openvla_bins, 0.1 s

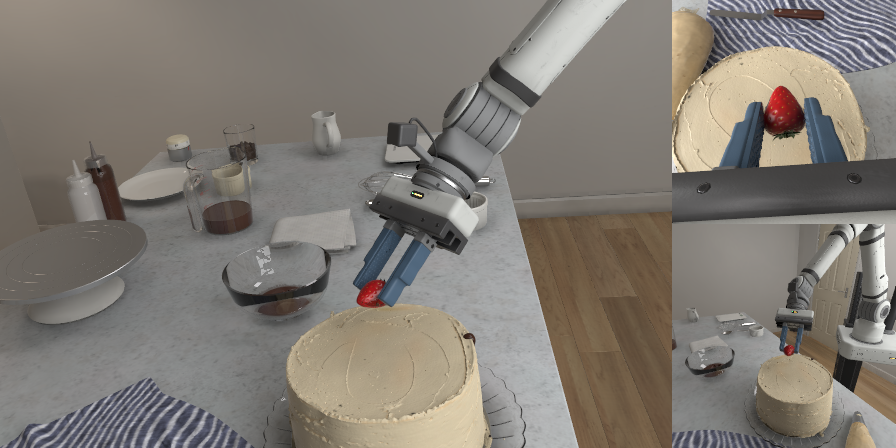R 45 68 721, -54 83 -14, -62 -27 73, 31. Camera 556, -12 -90 -42

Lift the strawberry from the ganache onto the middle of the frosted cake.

130 137 129 127 126 130 67
